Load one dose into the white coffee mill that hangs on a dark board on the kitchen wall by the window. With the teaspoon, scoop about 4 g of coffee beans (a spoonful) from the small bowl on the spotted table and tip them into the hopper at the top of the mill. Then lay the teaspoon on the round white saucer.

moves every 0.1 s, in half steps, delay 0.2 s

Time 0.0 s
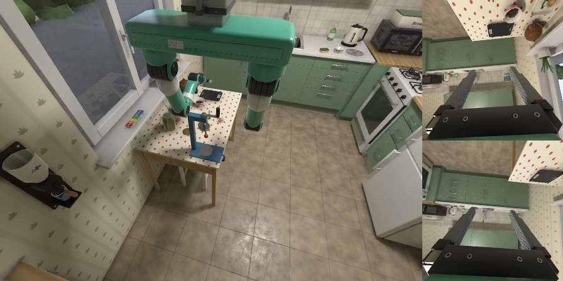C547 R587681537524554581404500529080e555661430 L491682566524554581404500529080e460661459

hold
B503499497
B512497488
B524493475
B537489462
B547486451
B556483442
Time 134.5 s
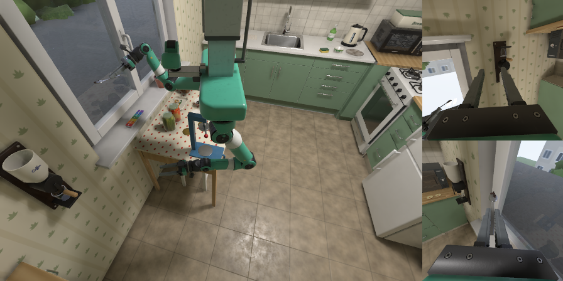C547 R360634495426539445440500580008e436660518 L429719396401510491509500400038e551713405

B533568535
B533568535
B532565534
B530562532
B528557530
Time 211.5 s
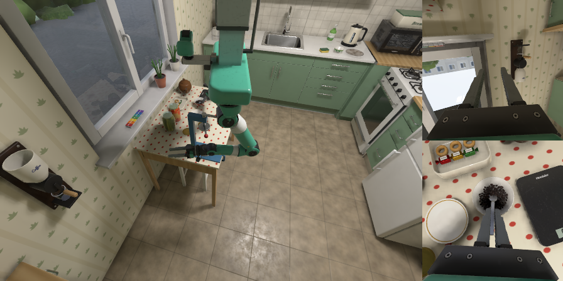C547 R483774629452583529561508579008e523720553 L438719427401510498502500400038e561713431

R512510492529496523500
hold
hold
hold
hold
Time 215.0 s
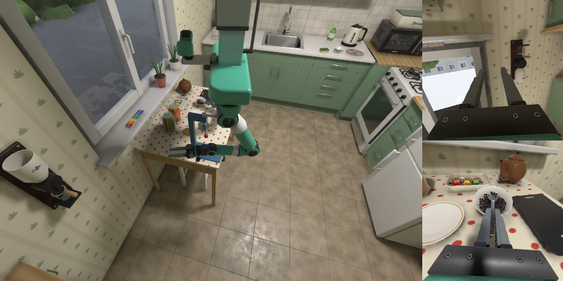C547 R486777626423535553556500583008e529722543 L438719427401510498502500400038e561713431

R491480507
R493480504
R493482504501500502500
hold
hold
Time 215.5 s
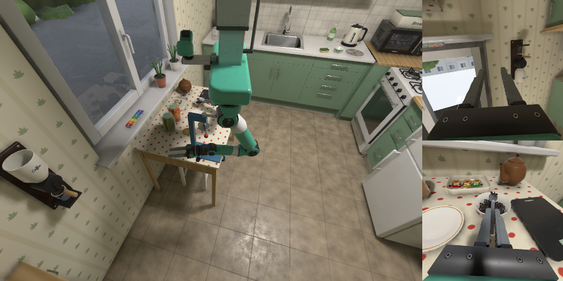C547 R484774628423536553556500583008e529723542 L438719427401510498502500400038e561713431

hold
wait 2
R490490501500496500500
R477478500500492500500
R452456501501486502500
R431436499501478502500
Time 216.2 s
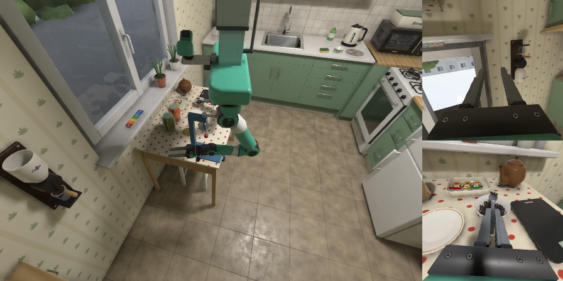C547 R484772628423535553556500583008e528723542 L438719427401510498502500400038e561713431

R403412495501470504500
R380392489502462501500
R361376482501458502500
R352368472501456502500
R350362462501456502500
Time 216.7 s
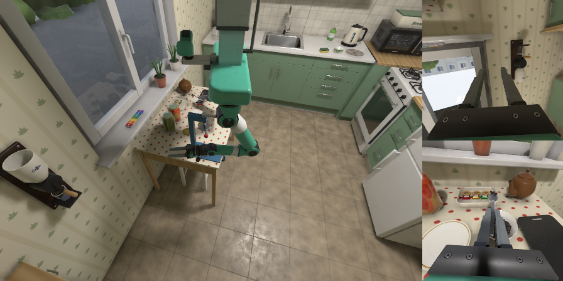C547 R471761628416534542544500590008e527722544 L438719427401510498502500400038e561713431

R351362451501456502500
R354362440500458500500
R356362433500460500500
R359360424500462500500
R364360418501462502500
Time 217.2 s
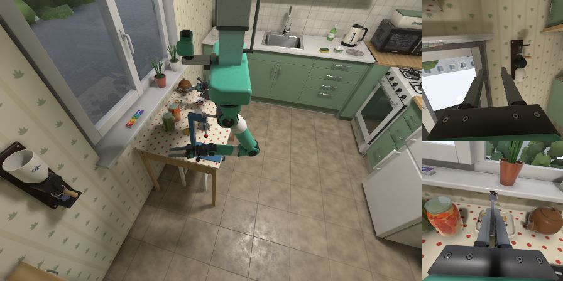C547 R443736621408534517518500598008e520719554 L438719427401510498502500400038e561713431

R370360410501464502500
R377362404499464502500
R381362397498466501500
R385362391498468501500
R392360385500470500500
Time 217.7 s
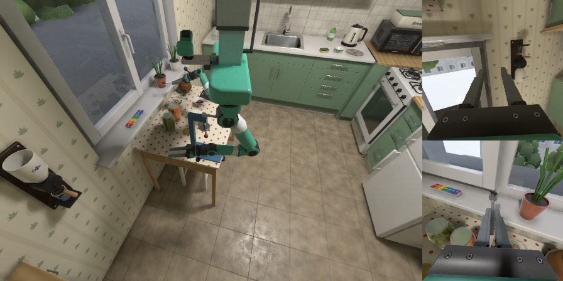C547 R418710606406534495494500600008e506712563 L438719427401510498502500400038e561713431

R397362380501470502500
R404360376501472502500
R409362372501472502500
R418360368500474500500
R423360364500474500500
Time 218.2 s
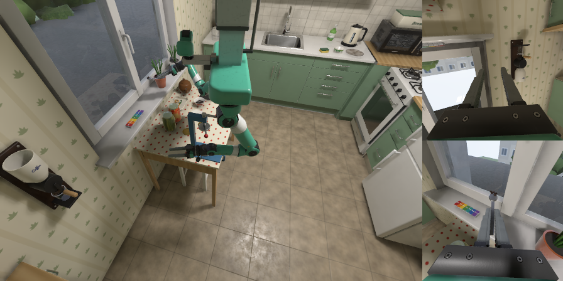C547 R397684585409534476475500597008e488700568 L438719427401510498502500400038e561713431

R432360359500474500500
R440362357498476501500
R448366357500476500500
R457372358499478498500
R467386370501480498500
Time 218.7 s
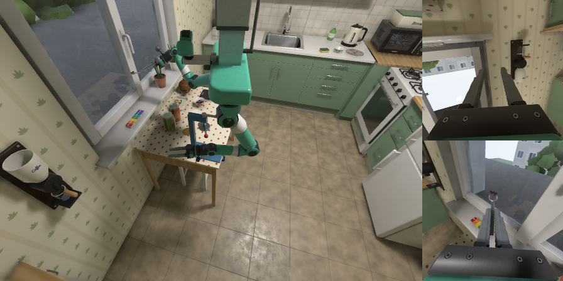C547 R384661562414535463460500592008e470682564 L438719427401510498502500400038e561713431

R476402388501484498500
R485428413503488497500
R492448436501492498500
R497470461501494498500
hold
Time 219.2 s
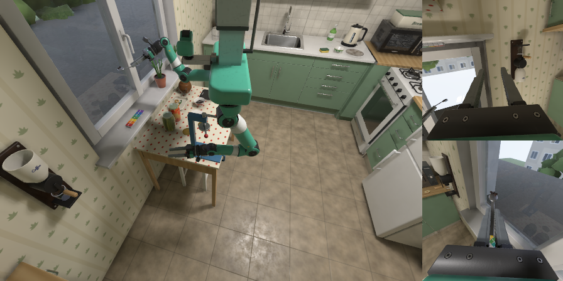C547 R376638536421537451448500585008e458664555 L438719427401510498502500400038e561713431

hold
R499498498
hold
hold
B500501500
B502505502
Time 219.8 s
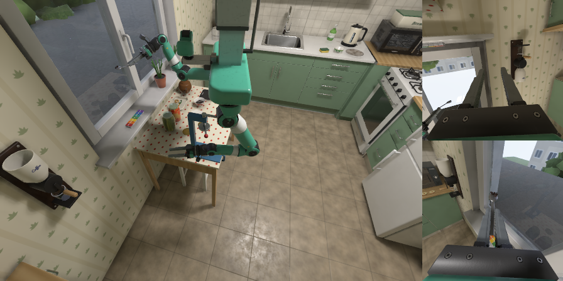C547 R376634531422538450446500584008e456660553 L438719427401510498502500400038e561713431

B506512506
B511521511
B516531516
B520540520
B524547524
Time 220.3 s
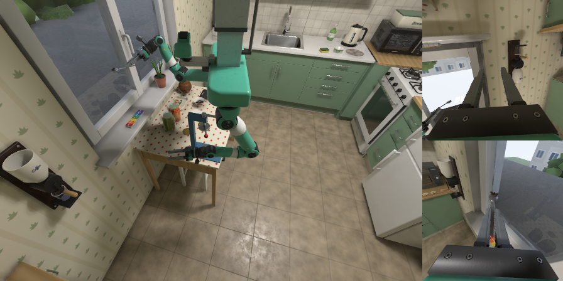C547 R373634526423538449444500583008e453660548 L437719422401510497503500400038e559713427

B526554527
B529559530
B530564532
B532567533
B533568534
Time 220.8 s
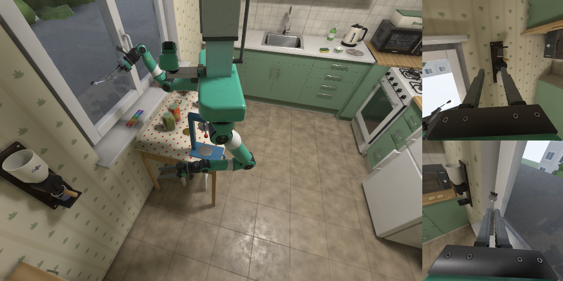C547 R357634490428538442438500578008e435660519 L429719392401510488512500401038e551713407

B533568534
B532567534
B531565532
B529561530
B527555528
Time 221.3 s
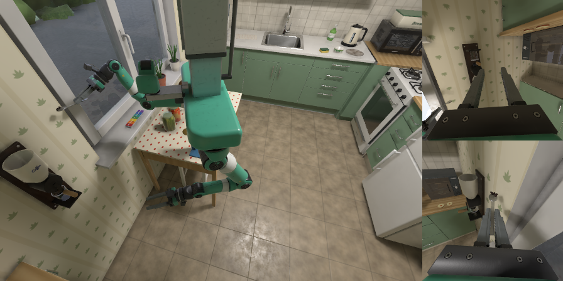C547 R338634432436538434428500570008e413660475 L422719344403510476524500403038e541713378

B524549525
B521542521
B517534517
B512524512
B507515508
